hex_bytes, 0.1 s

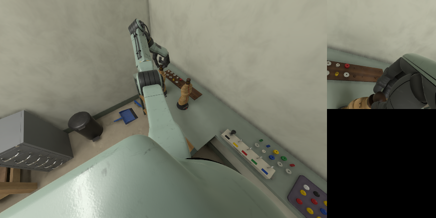R -17 460 702, 0 100 1, 100 0 8, 17, tips 20 37 149, 31 72 150, 8 73 150, -14 52 67. Base. Head 55 55. Camera 738, 0 82 57, 100 0 0

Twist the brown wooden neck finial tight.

8008008008087F17BFDBD8007CB80E80282780D80081B80D800800800800800800800800
